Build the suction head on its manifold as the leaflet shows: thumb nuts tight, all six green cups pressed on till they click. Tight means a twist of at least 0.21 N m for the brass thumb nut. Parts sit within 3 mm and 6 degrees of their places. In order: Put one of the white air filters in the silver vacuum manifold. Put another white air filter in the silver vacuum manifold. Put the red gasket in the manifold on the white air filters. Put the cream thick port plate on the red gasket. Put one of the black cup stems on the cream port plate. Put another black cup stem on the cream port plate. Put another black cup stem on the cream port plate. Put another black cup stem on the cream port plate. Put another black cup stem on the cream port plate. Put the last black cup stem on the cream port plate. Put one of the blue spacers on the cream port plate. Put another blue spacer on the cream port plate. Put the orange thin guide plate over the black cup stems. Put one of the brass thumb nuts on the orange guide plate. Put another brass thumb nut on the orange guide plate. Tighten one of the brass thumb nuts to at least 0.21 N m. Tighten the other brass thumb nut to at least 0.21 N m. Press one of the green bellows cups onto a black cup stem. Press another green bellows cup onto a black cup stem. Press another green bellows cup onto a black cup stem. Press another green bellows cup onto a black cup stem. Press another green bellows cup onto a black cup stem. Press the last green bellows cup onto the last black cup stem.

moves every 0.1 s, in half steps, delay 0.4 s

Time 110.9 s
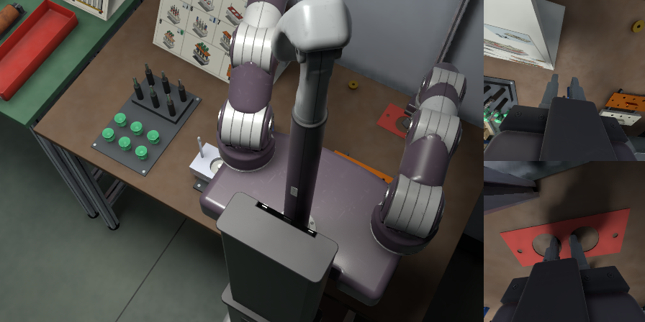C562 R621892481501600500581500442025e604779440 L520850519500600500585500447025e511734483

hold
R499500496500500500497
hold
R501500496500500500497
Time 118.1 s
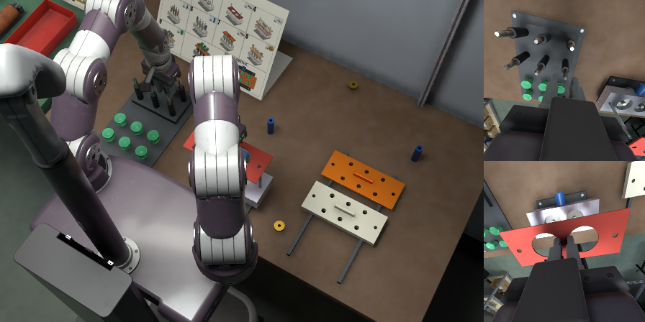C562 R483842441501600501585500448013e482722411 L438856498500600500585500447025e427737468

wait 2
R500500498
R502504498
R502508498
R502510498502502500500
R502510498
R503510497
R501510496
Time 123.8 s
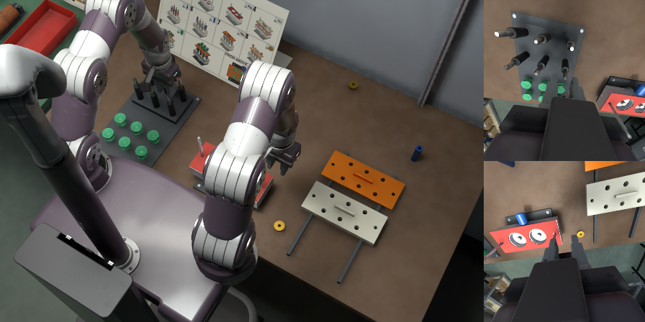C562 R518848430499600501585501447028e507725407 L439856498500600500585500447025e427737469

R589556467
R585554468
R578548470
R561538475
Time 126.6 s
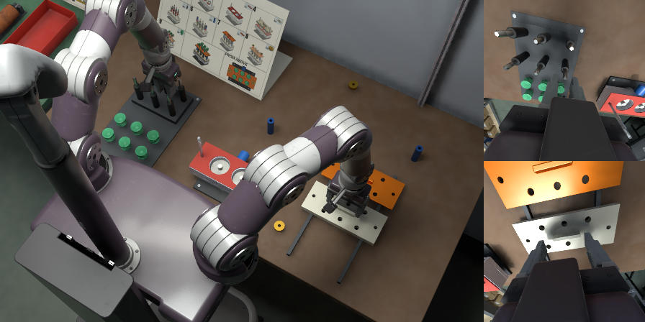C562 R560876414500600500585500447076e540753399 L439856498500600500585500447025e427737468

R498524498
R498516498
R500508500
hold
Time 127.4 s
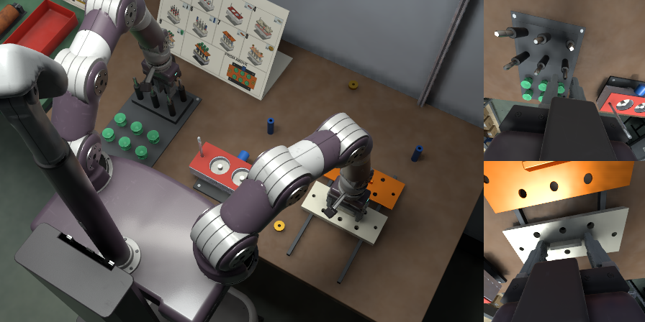C562 R561883414500600500585500447076e542760400 L439856498500600500585500447025e427737468

R498498500500500500460
R498498500500500500460
R498498498500500500490
R498498498500500500490
R498498498500500500490
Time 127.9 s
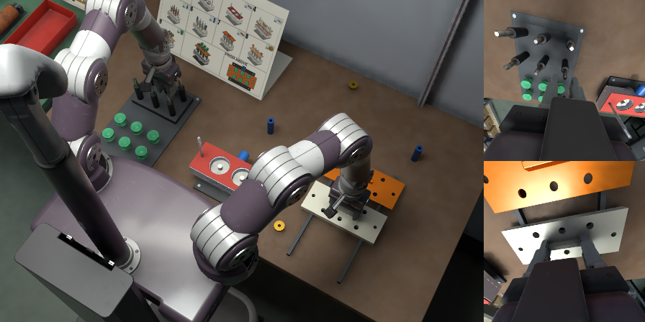C562 R561884414500600500585500447060e542760400 L439856498500600500585500447025e427737468

R498494500
R498486500
R494462501
R485430503500500498500
R469410509
R451406516
R440404519
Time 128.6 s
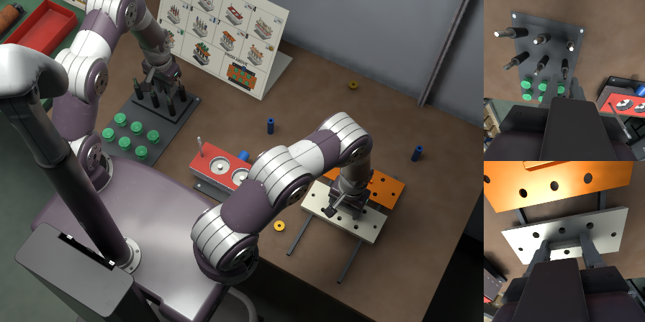C562 R561882414500600500585500447060e542759400 L439856498500600500585500447025e427737468

R436404520
R436408520
R436410520
R429416523
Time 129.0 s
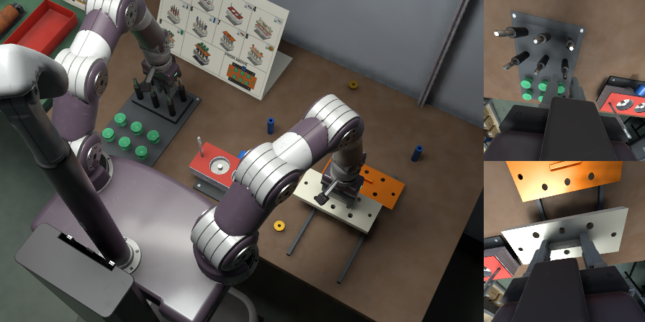C562 R553864417501600500585499447060e535744400 L439856498500600500585500447025e427737468

R419428525
R409448529
R402466533
R398480535
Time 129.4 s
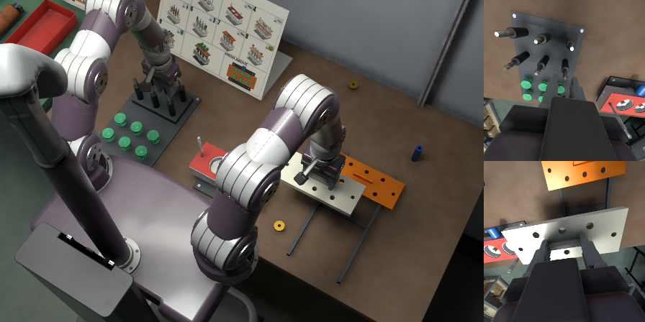C562 R540845422501600500585499447060e522726399 L439856498500600500585500447025e427737468

R396490536
R396494536
R394496536
R396496534
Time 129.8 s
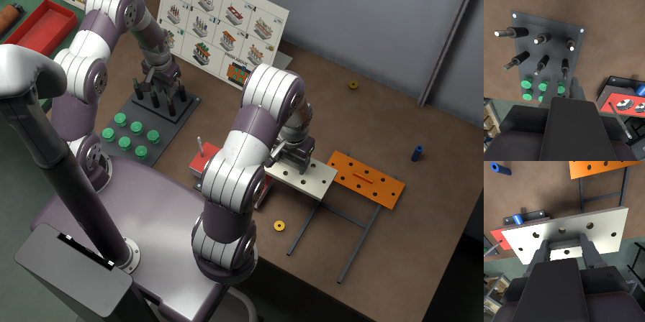C562 R517836429501600500585499447060e503716400 L439856498500600500585500447025e427737468

R402496533
R421502525
R449516515
R476520507502500502500
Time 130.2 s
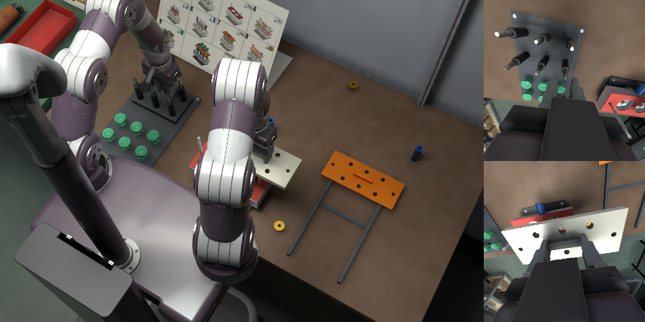C562 R495836437501600500585499447060e490716405 L438856499500600500585500447025e427737468

R491508502
hold
hold
hold
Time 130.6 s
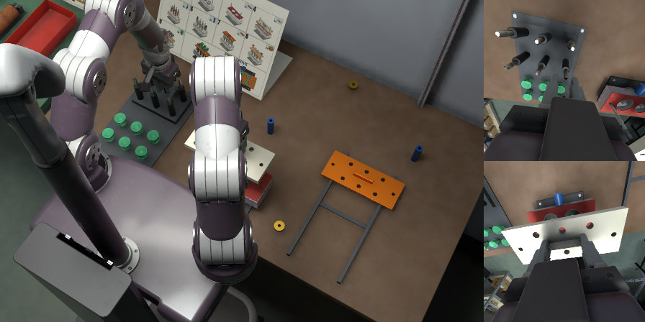C562 R484838441500600500585500447060e484719408 L438856499500600500585500447025e427737468

hold
hold
hold
hold
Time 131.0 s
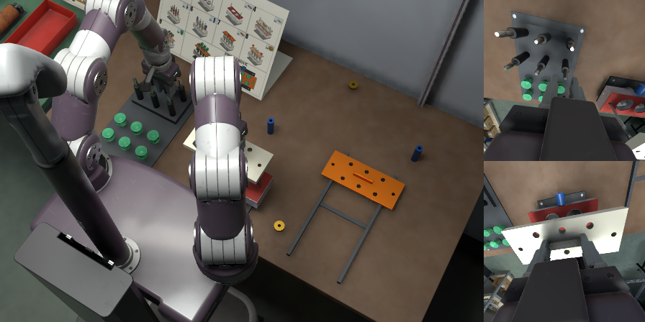C562 R483839442500600501585501447060e483720409 L438856499500600500585500447025e427737468

R503498495
hold
hold
hold
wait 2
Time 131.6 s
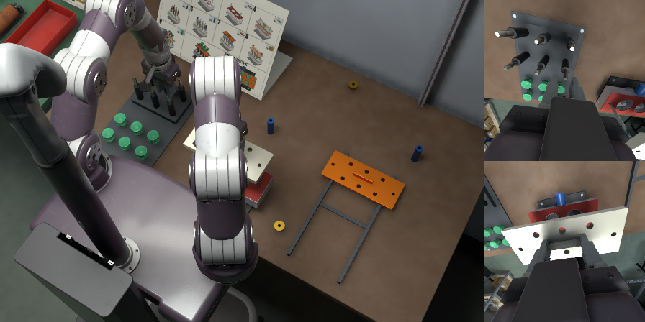C562 R483839442500600500585501447060e483720409 L438856499500600500585500447025e427737468

hold
R500498498
R500502502
R500504502
R500506500
R500508498
R501508496
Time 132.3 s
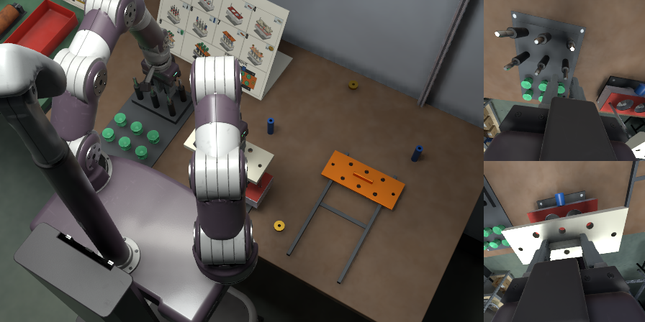C562 R483840442500600501585501447060e483720409 L438856499500600500585500447025e427737468

R501508496
R500506498
R500506498
R500508498
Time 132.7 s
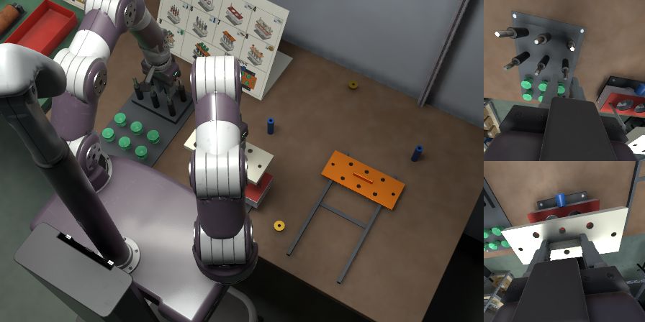C562 R483842442499600500585501447060e483722410 L438856499500600500585500447025e427737468

R500508498
R500508498
R500506498
R500506498
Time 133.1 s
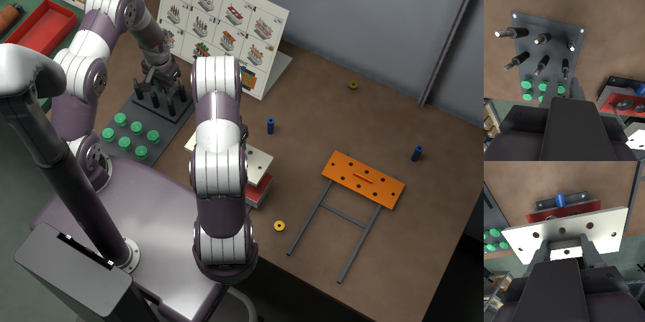C562 R483844442500600500585501447060e483723412 L438856499500600500585500447025e427737468

R500496498
hold
hold
hold
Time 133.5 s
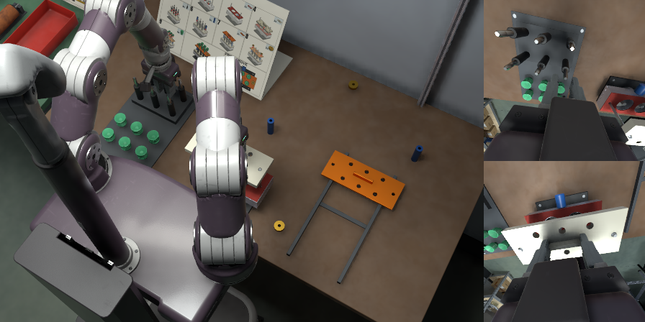C562 R483846442499600500585501447060e483725413 L438856498500600500585500447025e427737469

hold
hold
R496496501
R493496503502500502500
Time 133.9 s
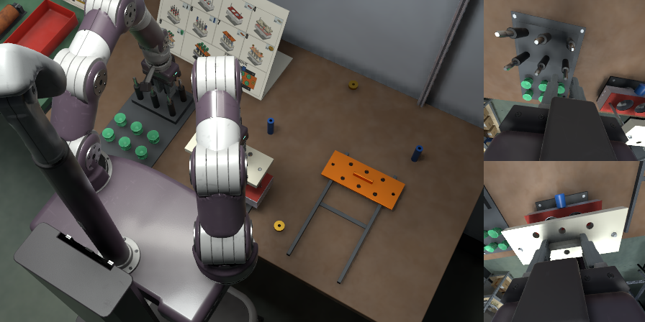C562 R483846442499600500585501447060e483725413 L438856499500600500585500447025e427737469

R503498497
R508498492
R502498490
R496498491
R500498502
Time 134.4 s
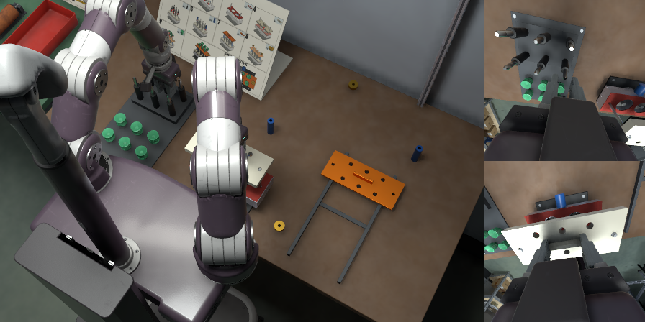C562 R483846442499600500585501447060e483725413 L439856498500600500585500447025e427737469

R506496510
R503496505
R500496500
R500500498
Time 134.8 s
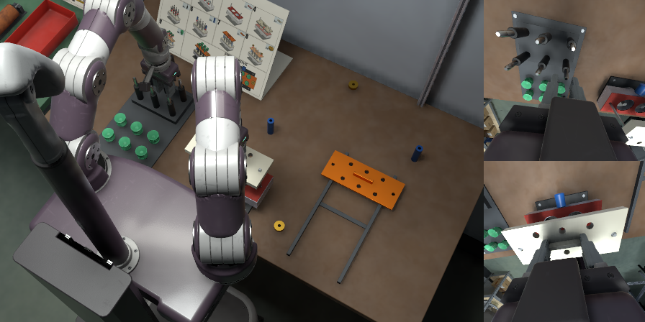C562 R483846442499600501585502447060e484725412 L438856499500600500585500447025e427737469

R500504498
hold
R500502498
hold
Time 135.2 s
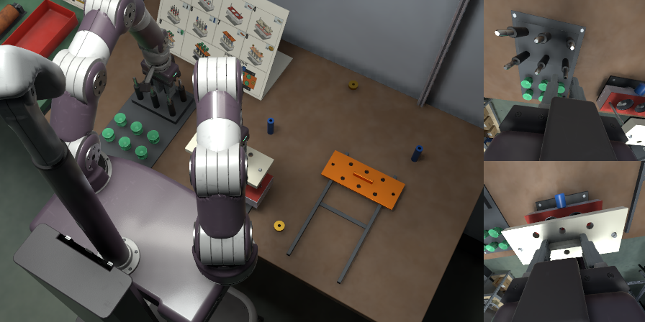C562 R484846442498600501585502447060e484725413 L438856498500600500585500447025e427737468

hold
R495498497
R493494496
R500494498
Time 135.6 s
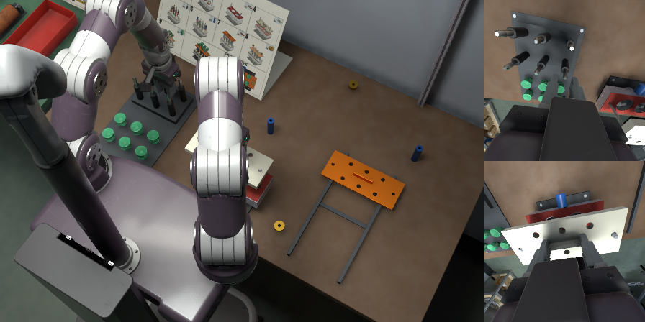C562 R483847442497600502585503447060e484726413 L439856498500600500585500447025e427737469

R512492501
R510494494
R502496492
R498496500
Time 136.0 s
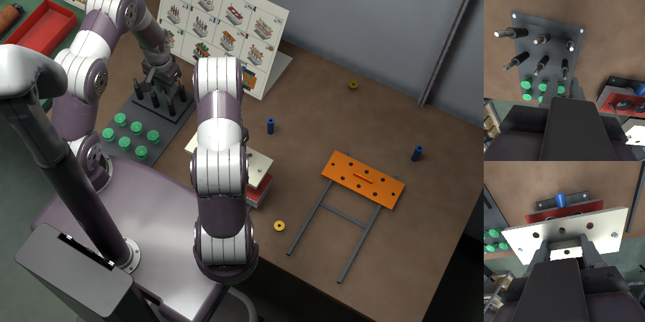C562 R483847442499600501585501447060e483725413 L439856499500600500585500447025e427737468

R496496509
R499496506
R500496498
R500500498
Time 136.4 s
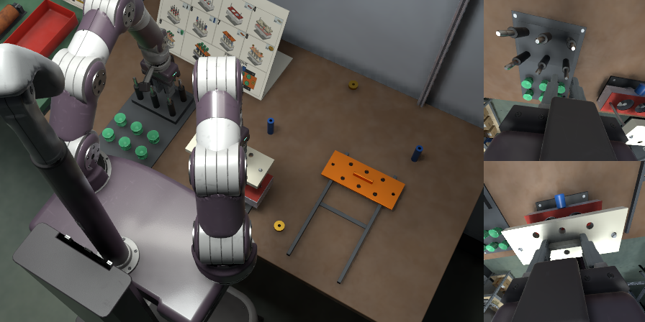C562 R484846442498600501585502447060e484725413 L438856499500600500585500447025e427737469

R500504498
hold
hold
hold
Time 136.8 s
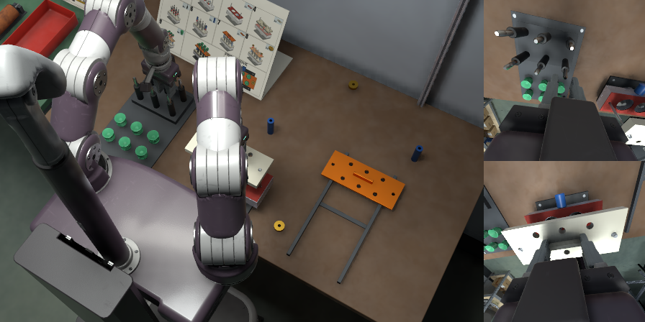C562 R483846442499600501585502447060e484726413 L438856498500600500585500447025e427737469

R500520498
R500546498
R500562500
R500562502502498500500
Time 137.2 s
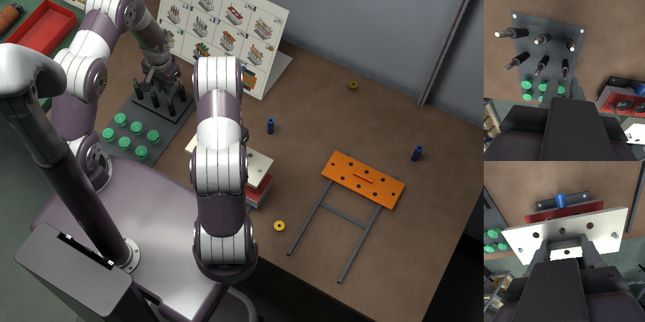C562 R483847442498600501585502447060e484726413 L438856499500600500585500447025e427737469

R500554500
R500542502
R500528500
R500516500
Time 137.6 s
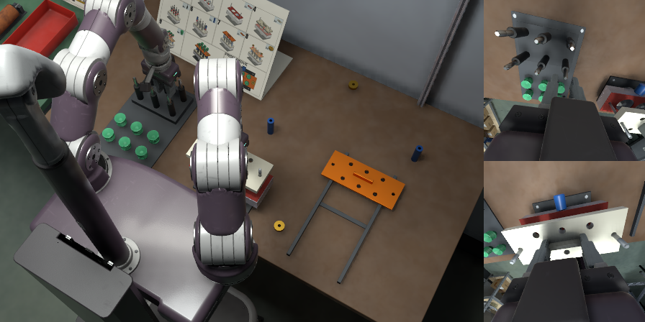C562 R483856442499600500585501447060e484733418 L438856498500600500585500447025e427737468

R500506500
hold
hold
L503504497
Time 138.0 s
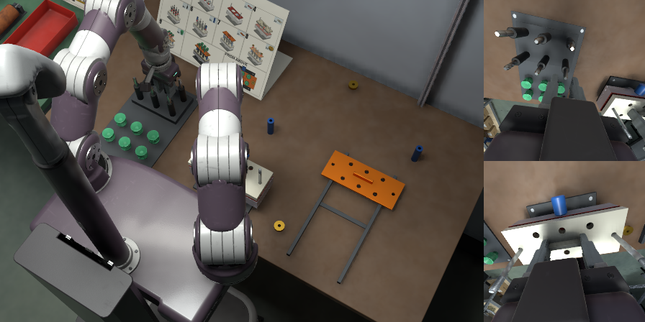C562 R483867442499600501585501447060e483743422 L438856498500600500585500447025e427737468

L503514495
L503532495
L501544496
L498542498
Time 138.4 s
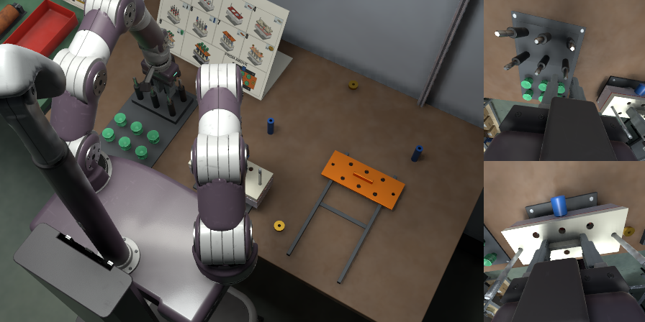C562 R483868442499600500585501447060e483743422 L438856498500600500585500447025e427737469

L498530498
L500514498
hold
L501498496
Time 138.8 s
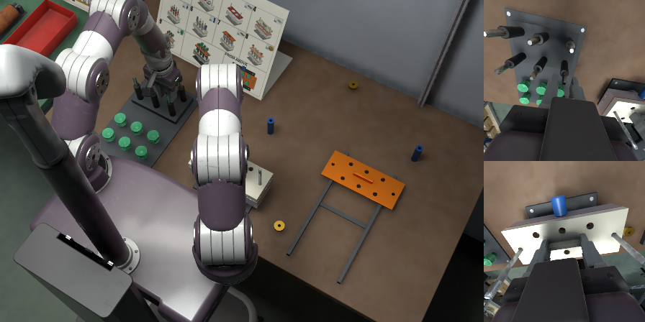C562 R483868442499600501585501447060e483743422 L439864498500600500585500447025e428744471

hold
R500496498500500500500
hold
hold
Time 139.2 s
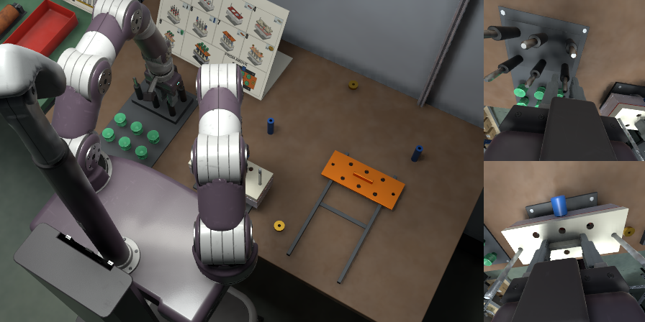C562 R483868442499600500585501447060e483743422 L439867498500600500585500447025e428746472

L500498498
hold
hold
hold
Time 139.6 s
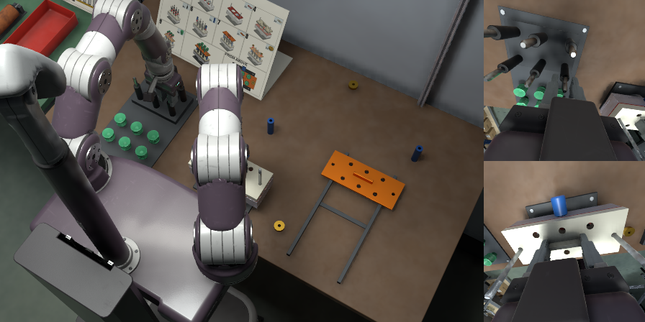C562 R483868442499600500585501447060e483743422 L439867498500600500585500447025e429746472

hold
R500496498500500500515 L500498498500500500475
R500498498500500500510
hold
hold
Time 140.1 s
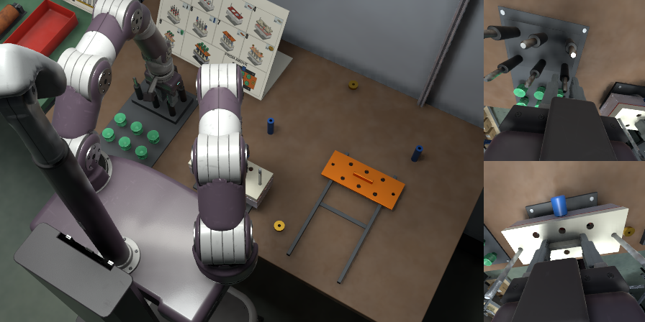C562 R483868442499600500585501447060e483743422 L439867498500600500585500447025e428746472

hold
hold
hold
R500486498502500498500 L501484496
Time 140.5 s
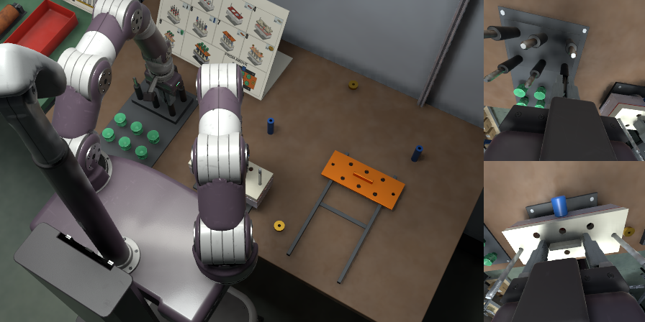C562 R483868442499600500585501447070e483743422 L439867498500600500585500447009e428746472

R502464498 L501464496
R522456501 L514448485
R554466504 L535440461
R584484509 L558442441
R602500511 L571452430
R608512512498500498500 L576460425
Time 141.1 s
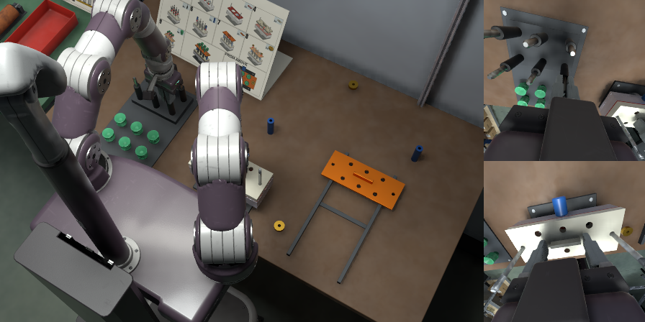C562 R484863443500600501585501447070e484738420 L439862498500600500585500447009e429740469

R610514514 L576460425
R608512514 L574460424
R608512512 L573460422
R610512512 L575470421
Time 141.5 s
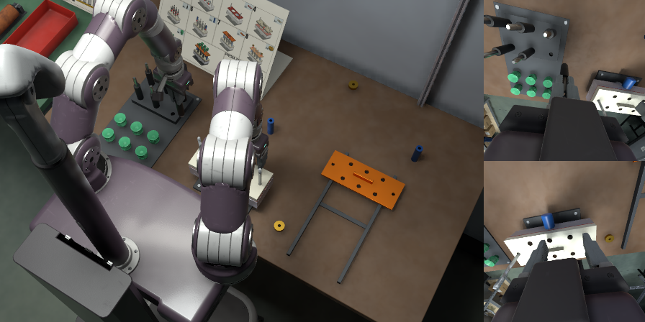C562 R499860445499600501585501447070e495738419 L449852488500600501585501447009e435732461

R610512512 L578484419
R610514514 L580496418
R610514514 L582498420498500500500
R606512513500500498500 L577498421
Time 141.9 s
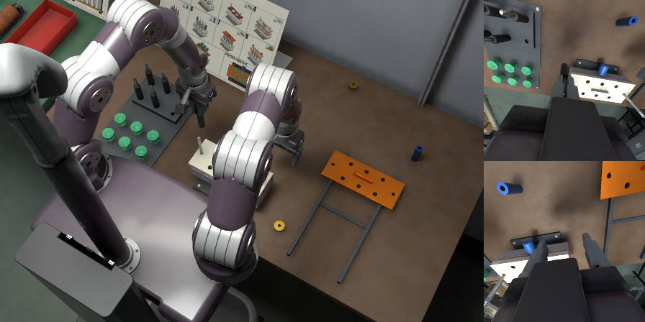C562 R525864448500600500585501448070e514745418 L467843470500600501585501447009e446724445

R600510512 L573500422
R582510510 L562500432
R560508507 L548498449
R536504506 L527500469
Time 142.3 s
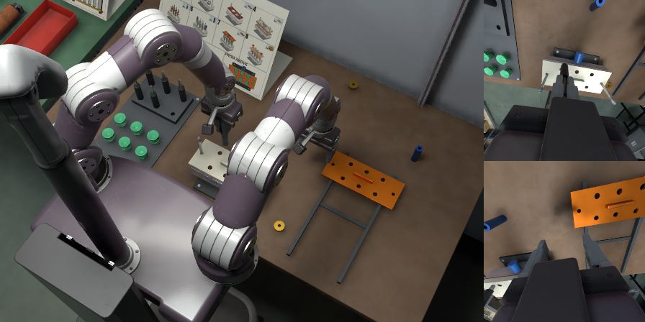C562 R549867451500600500585500448070e526754416 L485842453499600501585501447009e456725434

L509500488
hold
R496498499500500500500
hold
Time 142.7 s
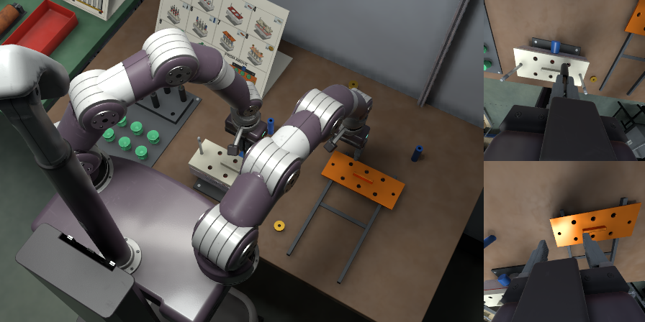C562 R565869453500600500585500448070e533763415 L497842440500600500585501447009e461727427

hold
hold
hold
hold
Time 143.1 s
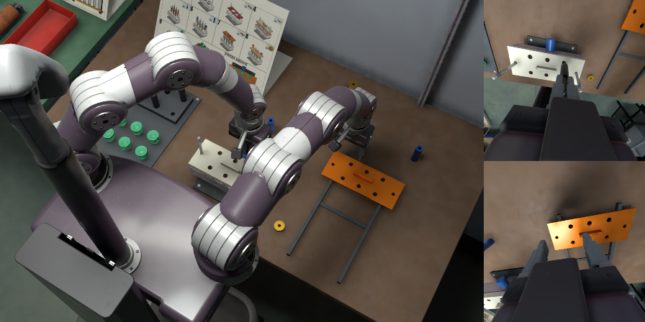C562 R566869454500600500585500448070e533763415 L497842440500600500585500447009e461727427

R494496501 L496498501
R493496503 L496498501
hold
R496498499
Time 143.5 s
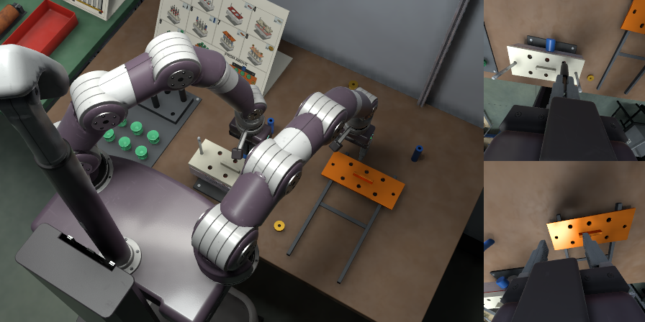C562 R566869453500600500585500448070e533763415 L498842440500600500585500447009e462727427

hold
hold
hold
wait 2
L496500499
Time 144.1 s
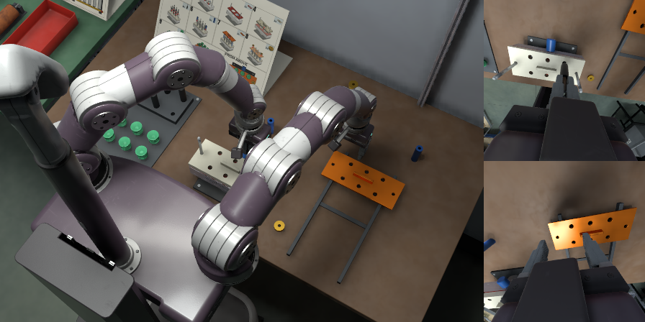C562 R565869454500600500585500448070e533763415 L498842440500600500585500447009e461727427

L496504499
L496508499502500498500
L496510499
L495510497
L496508499
L498508500
L498510500
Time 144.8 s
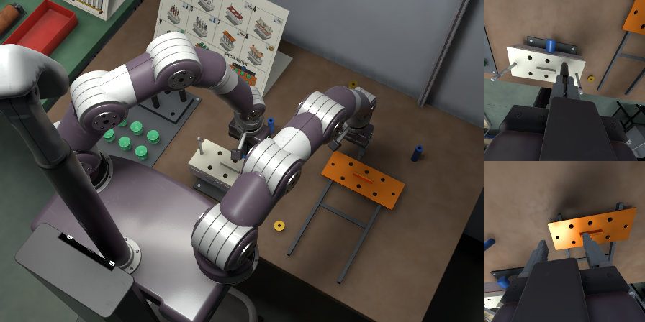C562 R565869454500600500585500448070e533763415 L497844440501600501585500447009e462728427

L496510499
L496510499
L496510499
L498506500
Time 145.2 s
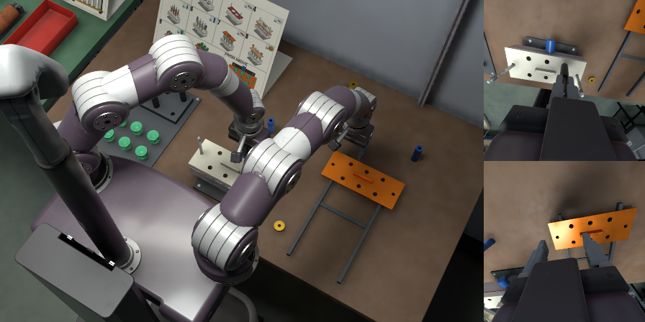C562 R565869454500600500585500448070e533763415 L497847440501600501585500447009e463730427

hold
hold
L496500499500500500516
hold
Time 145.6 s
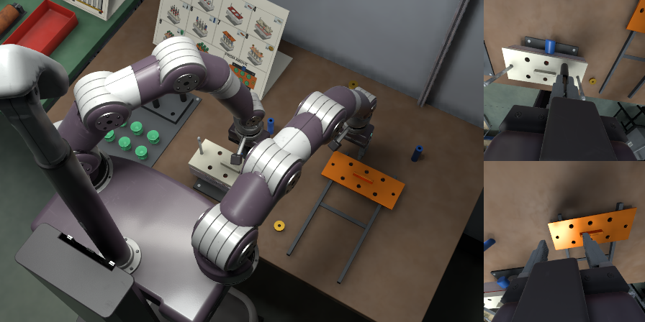C562 R565869454500600500585500448070e533763415 L497849440500600501585500447009e464731427

hold
L498498500
hold
hold
L498496500
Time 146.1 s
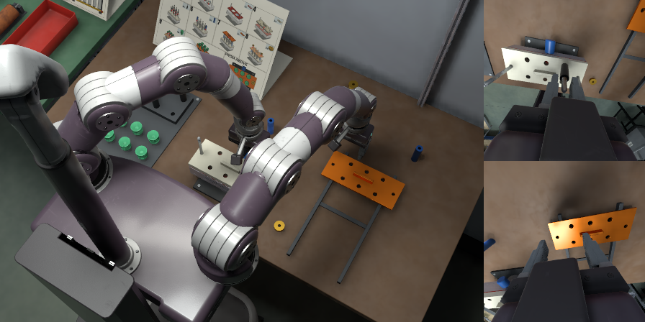C562 R565869454500600500585500448070e533763415 L497849440500600501585500447025e464732428

L498486500
L496472499
L496456499
L493448503498500500500
L472458524
L444478547
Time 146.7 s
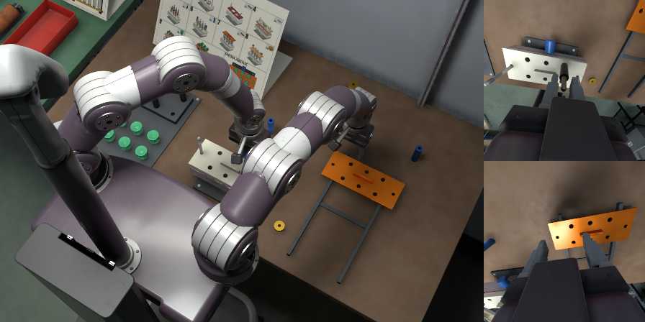C562 R565869454500600500585500448070e533763415 L497847440500600501585500447025e464731427

L426500565
L418514574
L415522575
L414522575
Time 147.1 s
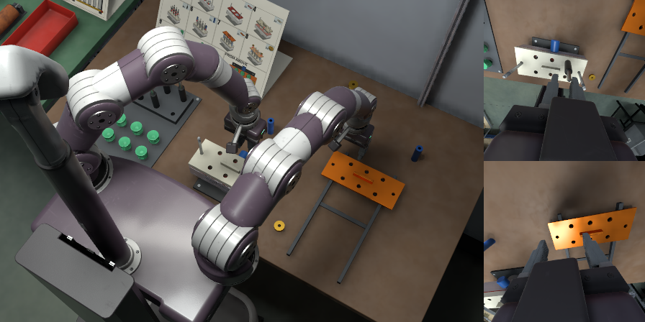C562 R565869454500600501585500448070e533763415 L494838443501600500585499447025e459724428

L414522575
L414522575
L414522575
L415524577
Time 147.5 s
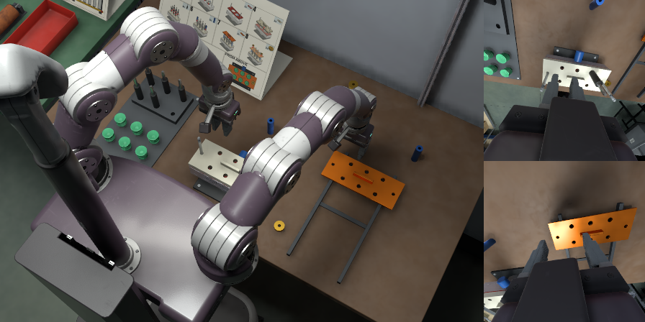C562 R565869454500600500585500448070e533763415 L475842461501600499584499447025e449723441

L415524575
L414522575
L415522575
L415524575
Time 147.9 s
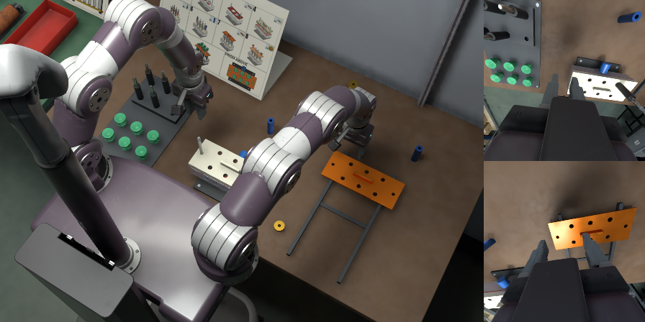C562 R565869454500600500585500448070e533763415 L459846475501600499585499447025e441726451

L418522572
L424520567
L439516554
L457512537
